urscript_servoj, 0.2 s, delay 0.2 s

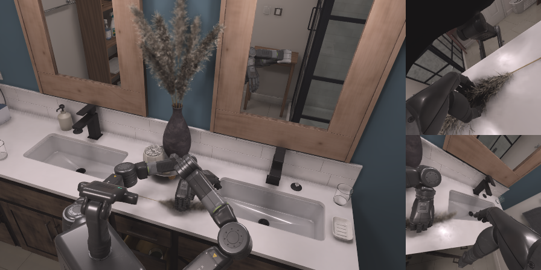R joints 121 12 -85 91 -100 93 -101, 485 36 259, 0 0 -100, 100 0 0, 96, tips 15 -12 123, 21 106 124, 4 106 125, -13 107 122, -28 104 102. L joints 83 31 -74 59 111 -108 -110, 507 204 15, 0 0 -100, 81 59 0, 37, tips 15 -21 124, 21 -73 125, 4 -73 125, -12 -74 122, -28 -76 109. Torso joints 249. Camera -159 -585 1182, 57 57 -58, 73 -68 6
servoj([2.1200, 0.2118, -1.4921, 1.5936, -1.7416, 1.6167, -1.7706]) # right
rq_move(0) # right
set_thumb([0.015, -0.012, 0.123]) # right
set_index([0.021, 0.106, 0.124]) # right
set_middle([0.004, 0.106, 0.125]) # right
set_ring([-0.013, 0.107, 0.122]) # right
set_little([-0.028, 0.104, 0.102]) # right
servoj([1.4485, 0.5333, -1.2942, 1.0353, 1.9361, -1.8909, -1.9204]) # left
rq_move(156) # left
set_thumb([0.015, -0.021, 0.124]) # left
set_index([0.021, -0.073, 0.125]) # left
set_middle([0.004, -0.073, 0.125]) # left
set_ring([-0.012, -0.074, 0.122]) # left
set_little([-0.028, -0.076, 0.109]) # left
set_torso([0.249])

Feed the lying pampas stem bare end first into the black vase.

servoj([1.4503, 0.5358, -1.2916, 1.0429, 1.9369, -1.8906, -1.9129]) # left
rq_move(178) # left
set_thumb([0.015, -0.025, 0.124]) # left
set_index([0.021, -0.068, 0.125]) # left
set_middle([0.004, -0.068, 0.125]) # left
set_ring([-0.012, -0.069, 0.122]) # left
set_little([-0.028, -0.071, 0.109]) # left
